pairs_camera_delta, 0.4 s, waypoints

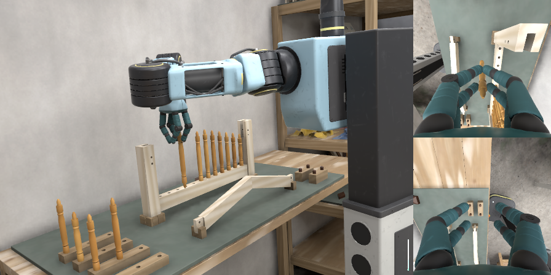R 500 -149 1544, 9 98 18, 72 6 -69, 43, tips 19 -30 131, 19 30 131, -19 30 131, -19 -30 131. L -93 1 1192, 8 98 18, -72 -7 69, 0, tips 19 7 131, 19 -6 130, -19 -13 131, -19 15 131. Base. Camera 485, -8 -98 -18

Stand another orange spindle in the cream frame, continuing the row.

R: position x=+0 y=+0 z=+0 rotation rx=-0.1 ry=+0.0 rz=+0.1 grip=+1 thumb thumb_x=+0 thumb_y=+0 thumb_z=+0 index index_x=+0 index_y=+1 index_z=+0 middle middle_x=+0 middle_y=+1 middle_z=+0 ring ring_x=+0 ring_y=-1 ring_z=+0 | L: position x=+16 y=-14 z=+99 rotation rx=+0.4 ry=+0.0 rz=-0.2 thumb thumb_x=+0 thumb_y=-2 thumb_z=-1 index index_x=+0 index_y=+3 index_z=-1 middle middle_x=+0 middle_y=+6 middle_z=-2 ring ring_x=+0 ring_y=-6 ring_z=-2 | base forward=+0 left=+0 turn_left=+0.0
